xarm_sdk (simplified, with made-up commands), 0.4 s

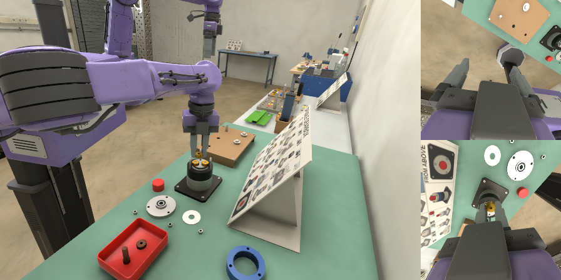R 455 -21 162, -1 -1 -100, -94 -33 1, 20. L 392 437 384, 0 0 -100, 0 -100 0, 94. Base. Camera 562 -557 488, -12 88 -46, 98 17 7
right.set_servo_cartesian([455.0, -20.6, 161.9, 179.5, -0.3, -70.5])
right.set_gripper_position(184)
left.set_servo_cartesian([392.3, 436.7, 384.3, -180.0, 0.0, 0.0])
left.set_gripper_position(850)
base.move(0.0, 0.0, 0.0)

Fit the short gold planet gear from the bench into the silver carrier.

right.set_servo_cartesian([447.8, 48.9, 150.9, 180.0, 0.1, -75.5])
right.set_gripper_position(4)
left.set_servo_cartesian([392.2, 436.6, 384.4, -180.0, 0.0, 0.0])
base.move(0.1, 0.0, 0.0)
